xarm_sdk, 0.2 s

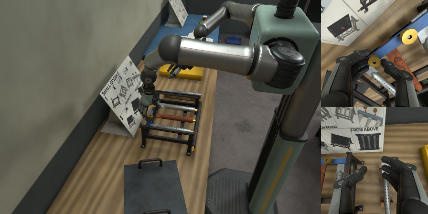R 514 -251 194, 63 2 -77, 4 -100 1, 34, tips 0 -27 145, 23 25 147, 0 25 147, -23 25 147. L 567 46 111, 0 0 -100, -69 -72 0, 27, tips 0 23 146, 23 -19 147, 0 -22 147, -23 -20 146. Base. Camera 286 985 933, 18 -76 -62, -97 -23 -1
right.set_servo_cartesian([514.3, -251.1, 194.0, 179.3, -39.3, 2.8])
right.set_gripper_position(229)
right.move_thumb(0.0, -26.8, 144.9)
right.move_index(23.0, 25.1, 146.6)
right.move_middle(0.0, 24.9, 146.6)
right.move_ring(-23.0, 24.6, 146.5)
left.set_servo_cartesian([567.2, 45.7, 111.3, 179.8, 0.2, -44.0])
left.set_gripper_position(182)
left.move_thumb(0.0, 22.8, 145.6)
left.move_index(23.0, -19.5, 146.8)
left.move_middle(0.0, -21.9, 147.1)
left.move_ring(-23.0, -19.9, 146.5)
base.move(0.0, 0.0, 0.0)

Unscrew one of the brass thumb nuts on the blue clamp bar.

right.set_servo_cartesian([514.3, -251.0, 194.0, 179.2, -39.4, 2.9])
right.set_gripper_position(232)
right.move_thumb(0.0, -27.1, 144.7)
right.move_index(23.0, 25.0, 146.6)
right.move_middle(0.0, 24.7, 146.5)
right.move_ring(-23.0, 24.2, 146.7)
left.set_servo_cartesian([567.3, 45.8, 111.2, 179.9, 0.3, -43.8])
left.set_gripper_position(72)
left.move_thumb(0.0, 4.8, 138.6)
left.move_index(23.0, -11.5, 143.8)
left.move_middle(0.0, -11.9, 144.1)
left.move_ring(-23.0, -12.9, 144.5)
base.move(0.2, 0.0, 0.0)
